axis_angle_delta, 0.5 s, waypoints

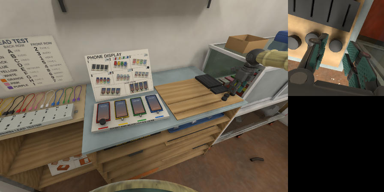R 782 -629 905, 0 0 -100, 32 -95 0, 43. Base. Camera 135 -1 1390, 76 1 -65, 1 -100 0

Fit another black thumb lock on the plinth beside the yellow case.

position: -0.1 0.1 -2.4
base: 0.0 0.0 0.0
